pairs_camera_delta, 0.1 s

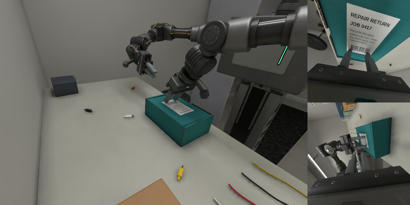R 0 -137 658, 52 66 -54, -23 72 66, 14. L 74 -16 593, -34 55 76, -82 21 -53, 40. Base. Camera 1159, 6 -88 -47

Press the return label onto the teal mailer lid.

R: position x=-7 y=-13 z=+4 grip=+40 | L: position x=+11 y=-12 z=-16 rotation rx=+0.1 ry=+0.3 rz=-0.6 grip=+40 | base forward=+0 left=+0 turn_left=+0.0
